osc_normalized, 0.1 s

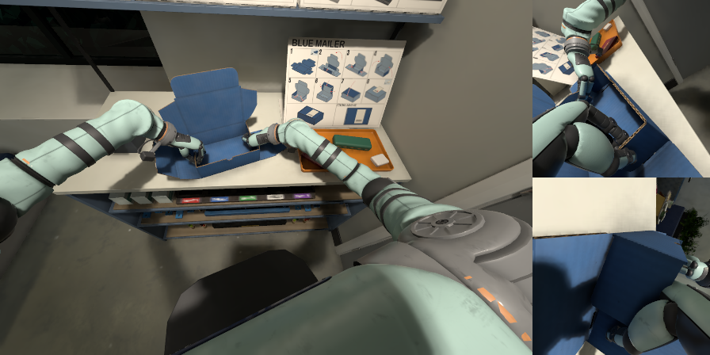R 590 -171 33, 86 9 -51, -15 99 -7, 0, tips 12 34 104, 18 44 106, 5 43 105. L 530 31 46, -6 6 -100, -1 100 6, 0, tips 12 -34 104, 18 -43 104, 2 -44 105. Base. Camera 136 -28 531, 46 -23 -86, -37 -93 6

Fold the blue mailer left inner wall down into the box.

[-0.004, 0.001, -0.004, -0.002, -0.063, -0.001, 1.00, 0.000, 0.000, 0.000, 0.000, 0.000, 0.000, 0.000, 0.000, 0.000, 0.000, 0.000, 0.000, 0.000, 0.000, 0.000, 0.99, 0.000, 0.000, 0.000, 0.000, 0.000, 0.000, 0.000, 0.000, 0.000, 0.000, 0.000, 0.000]
